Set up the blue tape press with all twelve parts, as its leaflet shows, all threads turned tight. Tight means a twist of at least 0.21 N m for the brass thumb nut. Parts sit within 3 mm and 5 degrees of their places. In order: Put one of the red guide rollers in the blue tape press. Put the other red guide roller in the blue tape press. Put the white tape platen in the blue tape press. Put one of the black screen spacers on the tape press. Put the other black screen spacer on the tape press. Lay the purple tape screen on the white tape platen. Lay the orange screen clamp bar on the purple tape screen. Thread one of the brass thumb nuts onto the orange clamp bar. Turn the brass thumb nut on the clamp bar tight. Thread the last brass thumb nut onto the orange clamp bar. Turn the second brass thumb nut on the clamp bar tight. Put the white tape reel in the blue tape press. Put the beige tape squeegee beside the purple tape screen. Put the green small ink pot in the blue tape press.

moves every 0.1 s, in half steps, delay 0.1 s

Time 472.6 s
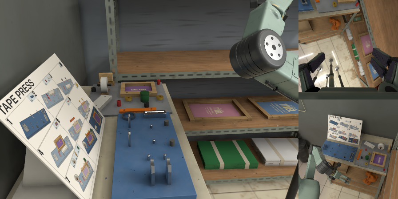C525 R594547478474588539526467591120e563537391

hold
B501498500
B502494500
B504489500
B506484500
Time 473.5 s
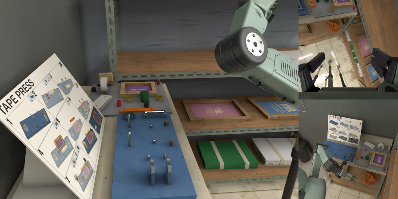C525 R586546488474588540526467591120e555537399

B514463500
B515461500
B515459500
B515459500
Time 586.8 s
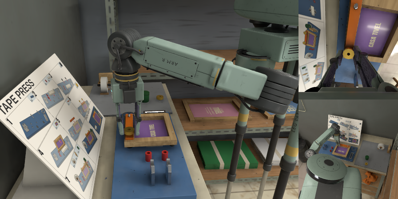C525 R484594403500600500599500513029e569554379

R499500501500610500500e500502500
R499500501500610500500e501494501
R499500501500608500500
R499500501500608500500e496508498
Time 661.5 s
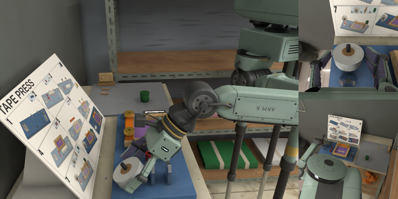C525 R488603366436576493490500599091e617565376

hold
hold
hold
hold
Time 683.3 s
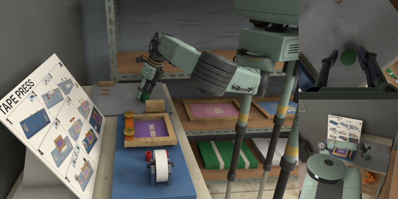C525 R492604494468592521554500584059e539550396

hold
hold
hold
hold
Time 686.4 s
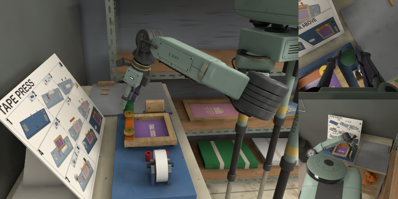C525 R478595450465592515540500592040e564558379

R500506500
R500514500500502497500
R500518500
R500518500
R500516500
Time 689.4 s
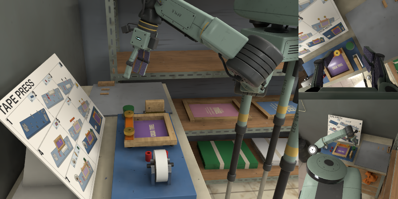C525 R486567450469595497538515591082e560540388

hold
hold
hold
hold
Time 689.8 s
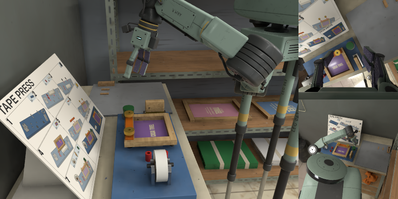C525 R486567450469595496537516591082e560540388

hold
hold
hold
hold
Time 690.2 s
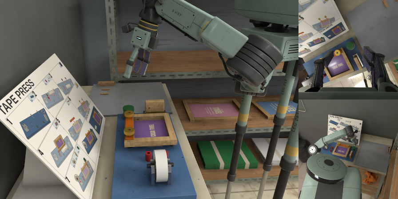C525 R486567450469595496537516591082e560540388

hold
hold
hold
hold
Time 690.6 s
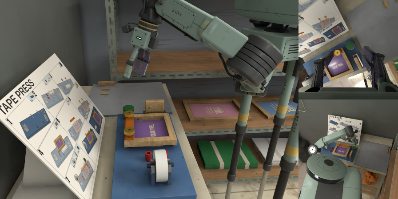C525 R486567450469595496537516591082e560540388

done
